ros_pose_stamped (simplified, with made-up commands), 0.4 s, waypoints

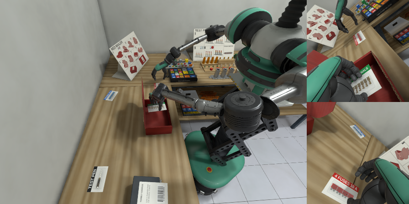R 476 -330 87, 1 1 -100, 100 2 1, 52, tips 15 13 124, 21 80 125, 4 80 125, -13 81 122, -28 83 109. L 505 -16 105, 0 0 -100, -8 100 0, 35, tips 15 -20 124, 21 -70 125, 4 -70 125, -13 -67 121, -28 -66 109. Base. Camera 565 583 713, -3 -72 -69, -100 5 -1
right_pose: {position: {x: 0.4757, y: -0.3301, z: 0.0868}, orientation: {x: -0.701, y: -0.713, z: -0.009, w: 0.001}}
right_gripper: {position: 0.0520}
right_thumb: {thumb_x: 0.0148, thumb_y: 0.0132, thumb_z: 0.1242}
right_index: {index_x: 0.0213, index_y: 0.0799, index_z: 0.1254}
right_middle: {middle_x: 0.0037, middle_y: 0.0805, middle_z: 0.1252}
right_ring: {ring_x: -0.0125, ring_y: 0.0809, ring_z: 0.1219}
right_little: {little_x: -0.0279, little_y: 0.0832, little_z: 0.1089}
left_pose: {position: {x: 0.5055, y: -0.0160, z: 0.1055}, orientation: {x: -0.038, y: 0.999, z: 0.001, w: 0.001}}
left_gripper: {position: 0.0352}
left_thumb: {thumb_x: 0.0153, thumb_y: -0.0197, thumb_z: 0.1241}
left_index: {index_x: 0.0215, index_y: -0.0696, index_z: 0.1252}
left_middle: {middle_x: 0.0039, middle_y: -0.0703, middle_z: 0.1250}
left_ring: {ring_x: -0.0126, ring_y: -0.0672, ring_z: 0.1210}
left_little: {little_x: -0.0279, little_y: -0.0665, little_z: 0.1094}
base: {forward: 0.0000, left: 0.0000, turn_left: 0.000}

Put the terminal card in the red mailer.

right_pose: {position: {x: 0.4755, y: -0.3299, z: 0.0869}, orientation: {x: -0.701, y: -0.713, z: -0.009, w: 0.001}}
right_gripper: {position: 0.0519}
right_thumb: {thumb_x: 0.0147, thumb_y: 0.0128, thumb_z: 0.1242}
right_index: {index_x: 0.0213, index_y: 0.0800, index_z: 0.1254}
right_ring: {ring_x: -0.0125, ring_y: 0.0807, ring_z: 0.1219}
right_little: {little_x: -0.0278, little_y: 0.0833, little_z: 0.1089}
left_pose: {position: {x: 0.5068, y: -0.0384, z: 0.1053}, orientation: {x: -0.016, y: 1.000, z: 0.001, w: 0.001}}
left_gripper: {position: 0.0207}
left_thumb: {thumb_x: 0.0160, thumb_y: -0.0317, thumb_z: 0.1218}
left_index: {index_x: 0.0211, index_y: -0.0617, index_z: 0.1235}
left_middle: {middle_x: 0.0039, middle_y: -0.0683, middle_z: 0.1243}
left_ring: {ring_x: -0.0126, ring_y: -0.0663, ring_z: 0.1208}
left_little: {little_x: -0.0278, little_y: -0.0664, little_z: 0.1094}
